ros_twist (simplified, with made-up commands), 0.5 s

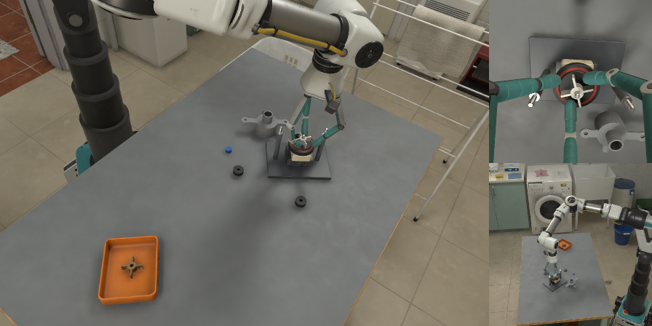R 442 -557 86, 0 0 -100, -69 72 0, 31, tips 0 -20 200, 21 12 200, -19 11 200. Base. Camera 64 -1062 706, 27 59 -76, 94 -34 7

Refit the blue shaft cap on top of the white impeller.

twist: {linear: {x: -0.118, y: 0.066, z: 0.087}, angular: {x: -0.01, y: 0.01, z: 0.02}}
gripper: {position: 0.028}
thumb: {thumb_x: 0.000, thumb_y: 0.000, thumb_z: 0.000}
index: {index_x: -0.005, index_y: -0.003, index_z: 0.000}
middle: {middle_x: 0.003, middle_y: -0.002, middle_z: -0.002}
cmd_vel: {linear: {x: 0.000, y: 0.000}, angular: {z: 0.000}}
